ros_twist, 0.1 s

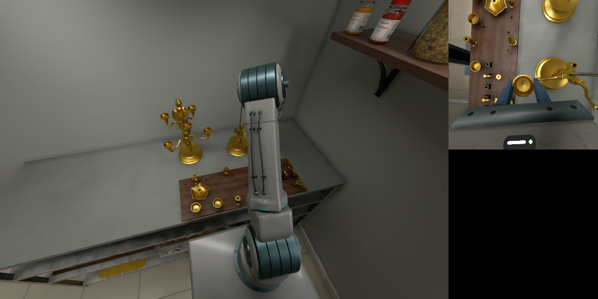R 551 -157 199, -5 34 -94, 99 14 -1, 42. Base. Camera 0 131 783, 65 -16 -75, -24 -97 0

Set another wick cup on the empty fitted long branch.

twist: {linear: {x: 0.060, y: -0.118, z: 0.000}, angular: {x: 0.00, y: 0.00, z: 0.00}}
gripper: {position: 0.032}
cmd_vel: {linear: {x: 0.000, y: 0.000}, angular: {z: 0.00}}
